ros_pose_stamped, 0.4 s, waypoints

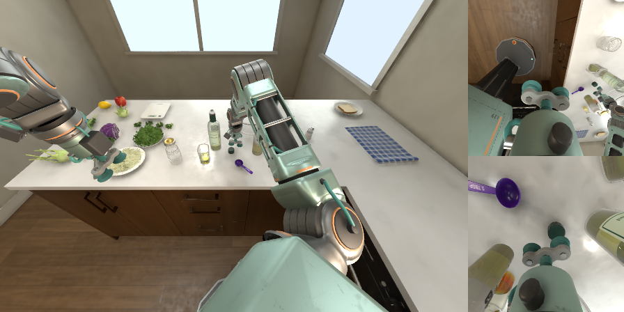R 563 -527 973, 0 0 -100, 85 52 0, 40. L 462 -27 1290, -4 -15 -99, 55 -83 11, 40. Camera 107 -57 1563, 49 -49 -72, -71 -71 0
right_pose: {position: {x: 0.5630, y: -0.5269, z: 0.9725}, orientation: {x: -0.488, y: -0.873, z: 0.002, w: 0.001}}
right_gripper: {position: 0.0400}
left_pose: {position: {x: 0.4617, y: -0.0268, z: 1.2900}, orientation: {x: 0.956, y: 0.283, z: -0.039, w: 0.068}}
left_gripper: {position: 0.0400}

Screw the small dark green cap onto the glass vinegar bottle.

right_pose: {position: {x: 0.5589, y: -0.5218, z: 0.9408}, orientation: {x: -0.488, y: -0.873, z: 0.002, w: 0.001}}
right_gripper: {position: 0.0000}
left_pose: {position: {x: 0.4619, y: -0.0267, z: 1.2900}, orientation: {x: 0.956, y: 0.283, z: -0.039, w: 0.068}}
